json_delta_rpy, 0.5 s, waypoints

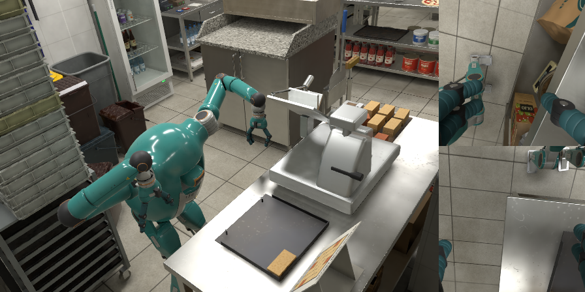R 271 -359 262, 0 0 -100, 0 100 0, 126, tips 0 -75 146, 12 74 147, -12 74 147. L 271 400 94, 1 -10 -99, 100 5 0, 62, tips 0 40 145, 12 -39 146, -12 -39 146. Base. Camera 1081 -1009 1190, -50 66 -56, 84 53 -12

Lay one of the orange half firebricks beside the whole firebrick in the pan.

{"right": {"position": {"x": 0.0, "y": -0.1, "z": 0.0}, "index": {"index_x": 0.0, "index_y": -0.1, "index_z": 0.0}}, "left": {"position": {"x": 0.0, "y": -0.1, "z": 0.0}, "thumb": {"thumb_x": 0.0, "thumb_y": 0.3, "thumb_z": 0.0}, "index": {"index_x": 0.0, "index_y": -0.3, "index_z": 0.0}, "middle": {"middle_x": 0.0, "middle_y": 0.1, "middle_z": 0.0}}, "base": {"forward": -4.4, "left": 86.0, "turn_left": -0.1}}
